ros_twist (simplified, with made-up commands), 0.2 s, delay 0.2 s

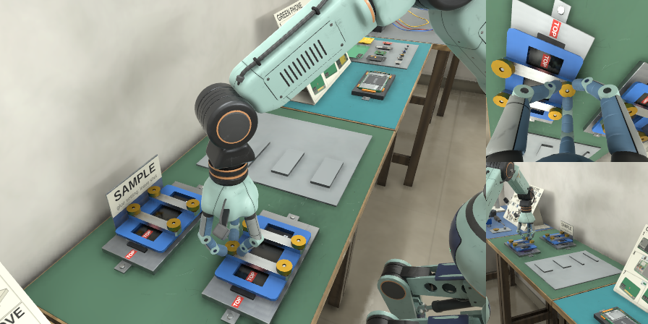R 395 387 52, 0 0 -100, 99 -14 0, 20, tips 0 -18 145, 17 8 146, -15 10 145. Base. Camera 137 805 554, 40 -73 -56, -88 -47 -2

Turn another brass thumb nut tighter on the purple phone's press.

twist: {linear: {x: 0.000, y: 0.000, z: 0.000}, angular: {x: 0.00, y: 0.00, z: -1.03}}
gripper: {position: 0.005}
thumb: {thumb_x: 0.000, thumb_y: 0.000, thumb_z: 0.000}
index: {index_x: 0.000, index_y: 0.000, index_z: 0.000}
middle: {middle_x: 0.000, middle_y: 0.000, middle_z: 0.000}
cmd_vel: {linear: {x: 0.000, y: 0.000}, angular: {z: 0.00}}
